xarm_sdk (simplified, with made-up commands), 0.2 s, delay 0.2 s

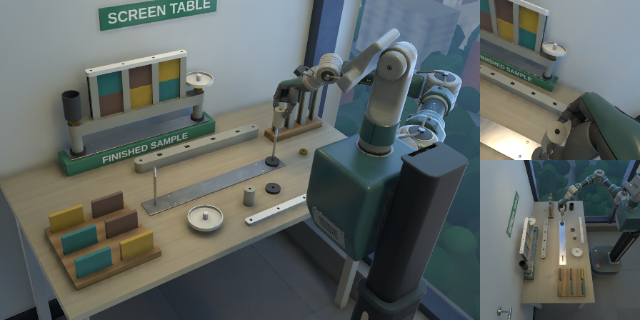R 585 -196 215, 0 32 -95, 100 2 0, 18, tips 15 23 124, 15 66 125, 6 45 63, -10 42 56, -22 42 51. Base. Camera -533 797 1073, 65 -49 -58, -56 -83 7
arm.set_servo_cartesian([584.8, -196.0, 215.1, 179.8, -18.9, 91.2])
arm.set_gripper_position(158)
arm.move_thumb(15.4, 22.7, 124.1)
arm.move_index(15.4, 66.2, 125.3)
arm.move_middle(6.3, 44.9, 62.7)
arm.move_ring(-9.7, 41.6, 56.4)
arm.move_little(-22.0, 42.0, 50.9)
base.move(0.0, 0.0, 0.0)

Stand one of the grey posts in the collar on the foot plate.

arm.set_servo_cartesian([589.1, -195.4, 210.6, 179.5, -18.9, 91.1])
arm.set_gripper_position(26)
arm.move_thumb(16.3, 40.4, 119.4)
arm.move_index(18.0, 49.5, 120.1)
arm.move_middle(6.3, 45.0, 62.6)
arm.move_ring(-10.7, 43.5, 55.4)
arm.move_little(-21.7, 42.1, 50.7)
base.move(-0.1, 0.0, 0.0)
